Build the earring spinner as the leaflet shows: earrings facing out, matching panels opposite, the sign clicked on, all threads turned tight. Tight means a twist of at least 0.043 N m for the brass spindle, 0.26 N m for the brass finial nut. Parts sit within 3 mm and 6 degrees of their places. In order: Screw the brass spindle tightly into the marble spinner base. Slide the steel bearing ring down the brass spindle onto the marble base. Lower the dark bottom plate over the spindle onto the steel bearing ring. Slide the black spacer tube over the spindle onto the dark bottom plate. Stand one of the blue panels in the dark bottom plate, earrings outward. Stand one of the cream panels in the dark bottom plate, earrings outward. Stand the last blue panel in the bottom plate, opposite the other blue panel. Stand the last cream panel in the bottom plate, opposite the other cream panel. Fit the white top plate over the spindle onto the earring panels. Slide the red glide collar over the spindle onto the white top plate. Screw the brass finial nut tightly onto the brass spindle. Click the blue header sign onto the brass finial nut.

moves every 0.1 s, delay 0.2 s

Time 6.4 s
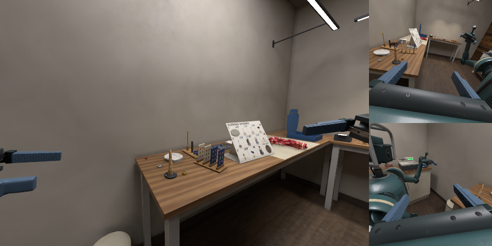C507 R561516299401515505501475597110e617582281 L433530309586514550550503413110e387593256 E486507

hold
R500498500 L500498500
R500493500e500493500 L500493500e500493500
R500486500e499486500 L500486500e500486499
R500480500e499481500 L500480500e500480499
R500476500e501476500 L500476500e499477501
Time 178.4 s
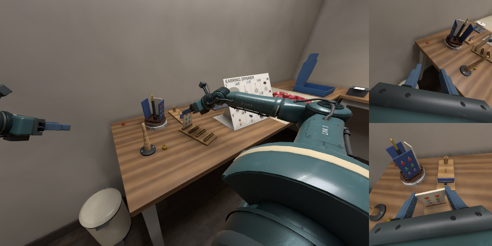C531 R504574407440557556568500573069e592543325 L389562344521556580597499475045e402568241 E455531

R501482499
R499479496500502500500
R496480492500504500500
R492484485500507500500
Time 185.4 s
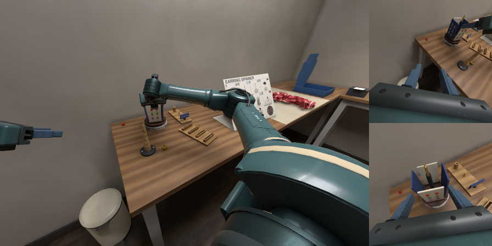C531 R459565405477560577596501528084e543543348 L390562333521556580597499476045e399574233 E455531

R502464493e498484499 L505498450
R501458497e494481499 L505498450500501499500
R500456499e491482499 L505499450
R500460500e491484498 L504499450e497514467
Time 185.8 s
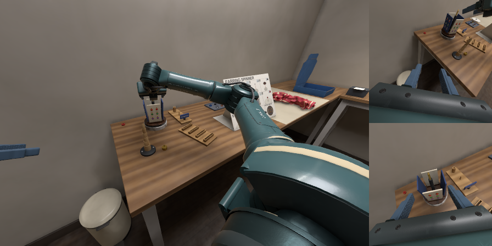C531 R460548401477560577596501528084e543536348 L393561308521556580597499476045e394585215 E455531

R500466500 L505499451
R500476500500501500500 L504499456
R500486500 L503498463
R500494501 L503499474500500499500
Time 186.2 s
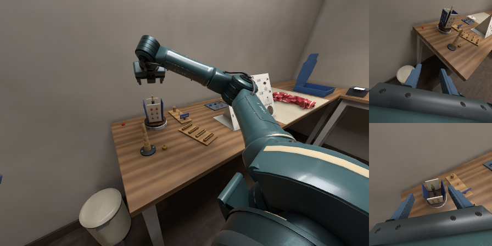C531 R460534400477560577596501528084e541531347 L395560290521556580597500475045e393589203 E455531

L502500484
L501500492
hold
hold
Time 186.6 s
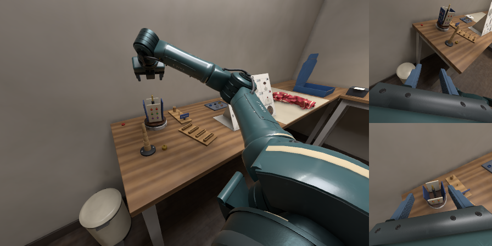C531 R460532400478560577596501527084e539529347 L396560280521556580597499475045e393591194 E455531

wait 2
B500498500
B500496500
B499494500
B499493500
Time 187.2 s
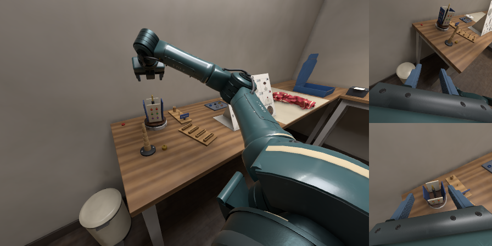C531 R460532400478560577596501527084e540529347 L396560279521556580597499475045e393591194 E455531

B499491500
B498489500
B498487500
B498486500
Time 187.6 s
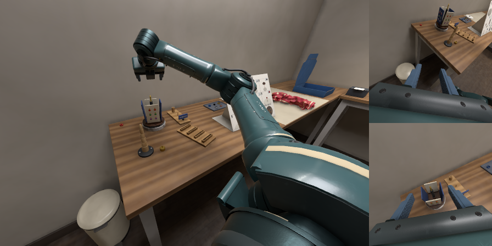C531 R460532400478560577596501527084e540529347 L396560279521556580597499475045e393591194 E455531

B498484500
R500500500 B498482500
B498481501
B497479501
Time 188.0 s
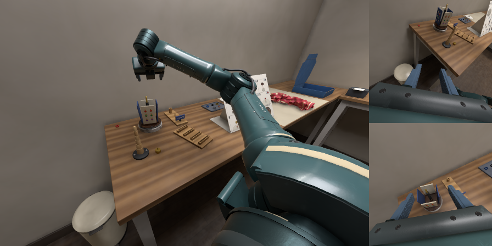C531 R460532400478560577596501527084e540529347 L396560279521556580597499475045e393591194 E455531

B497478500
B497476500
B497474500
B496473500
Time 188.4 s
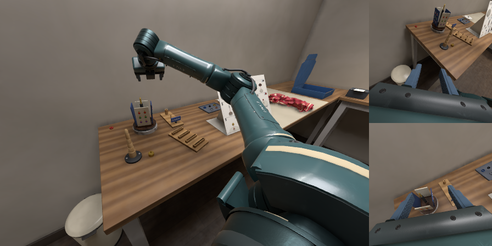C531 R460532400478560577596501527084e540529347 L396560279521556580597499475045e393591194 E455531

B496472500
B496471500
B496469500
B496468500
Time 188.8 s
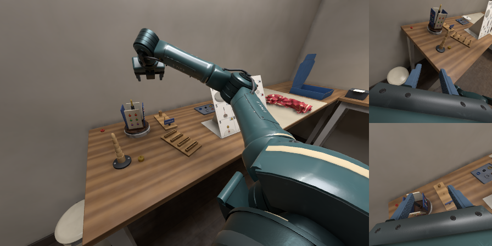C531 R460532400478560577596501527084e540529347 L396560279521556580597499475045e393591194 E455531

B496467501
B495466501
B495465500
B495464500
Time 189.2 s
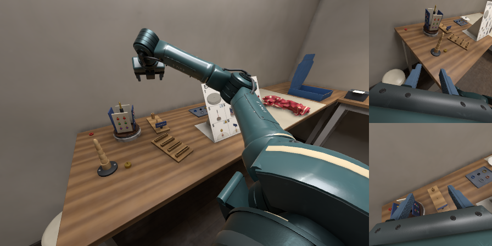C531 R460532400478560577596501527084e540529347 L396560279521556580597499475045e393591193 E455531

B495463500
B495463500
B495462500
B495461501
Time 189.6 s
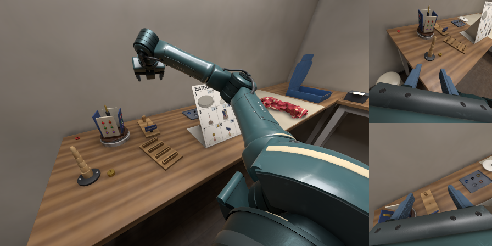C531 R460532400478560577596501527084e540529347 L396560279521556580597499475045e393591193 E455531

B495461501
B495461500
B495460500
B495460500
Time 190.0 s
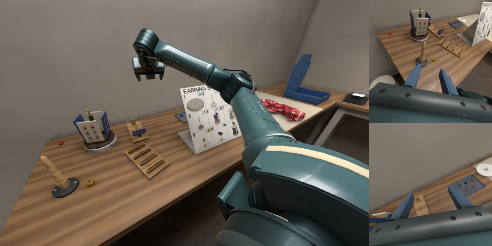C531 R460532400478560577596501527084e539529347 L396560279521556580597499475045e393591193 E455531

B495460500
B494460500
B494459501
B495459501
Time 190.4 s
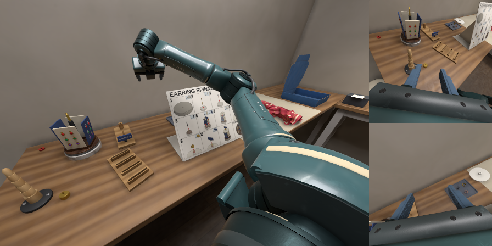C531 R460532400478560577596501527084e540529347 L396560279521556580597499475045e393591193 E455531

B495460500
B495461500
B495461500
B495461500
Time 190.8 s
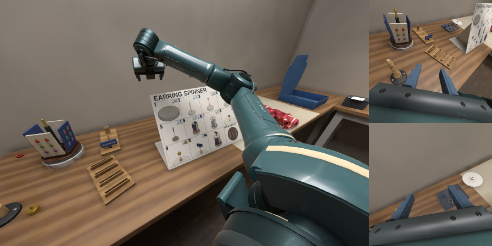C531 R460532400478560577596501527084e540529347 L396560279521556580597499475045e393591193 E455531

B495461500
B495462501
B495462501
B495463500
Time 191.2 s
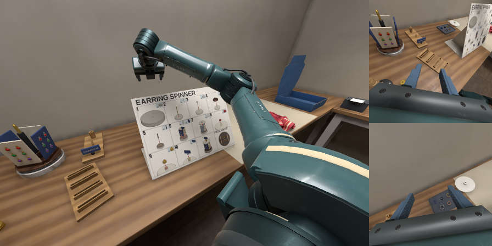C531 R460532400478560577596501527084e540529347 L396560279521556580597499475045e393591193 E455531

B495464500
B495465500
B495466500
B496467500
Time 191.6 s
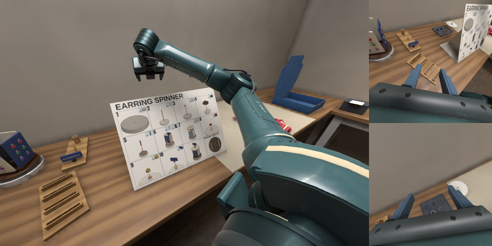C531 R460532400478560577596501527084e541529348 L396560279521556580597499475045e394591195 E455531

B496468501
B496470501
B496471500
B496472500
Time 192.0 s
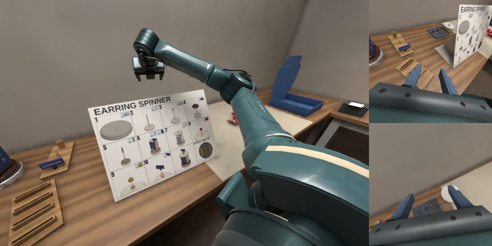C531 R460532400478560577596501527084e540529347 L396560279521556580597499475045e393591193 E455531

B496473500
B497475500
B497476500
B497477500
